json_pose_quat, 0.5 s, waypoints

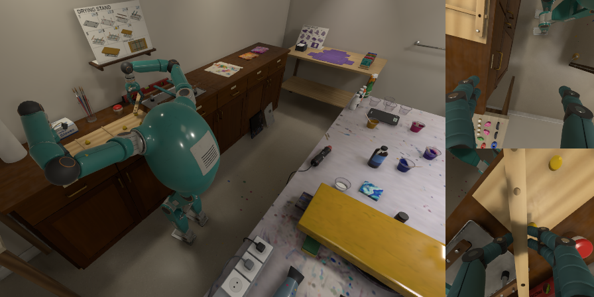R 453 -172 260, -1 1 -100, 78 63 0, 18, tips 0 -18 145, 12 17 146, -12 18 146. L 276 424 343, 1 0 -100, -100 0 -1, 126, tips 0 75 145, 12 -74 146, -12 -74 147. Base. Camera -670 686 1007, 35 -65 -67, -88 -48 0
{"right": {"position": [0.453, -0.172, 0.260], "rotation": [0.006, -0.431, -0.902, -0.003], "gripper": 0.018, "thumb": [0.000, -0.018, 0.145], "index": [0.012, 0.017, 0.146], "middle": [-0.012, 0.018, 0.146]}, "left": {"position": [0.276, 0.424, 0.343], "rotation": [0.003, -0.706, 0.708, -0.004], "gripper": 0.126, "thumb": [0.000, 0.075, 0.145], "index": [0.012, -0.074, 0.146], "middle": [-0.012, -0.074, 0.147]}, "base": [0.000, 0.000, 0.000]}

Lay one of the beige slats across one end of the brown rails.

{"right": {"position": [0.439, -0.255, 0.257], "rotation": [0.003, -0.166, -0.986, 0.004], "gripper": 0.003, "thumb": [0.000, 0.004, 0.135], "index": [0.012, -0.001, 0.139], "middle": [-0.012, 0.001, 0.139]}, "left": {"index": [0.012, -0.074, 0.147]}}
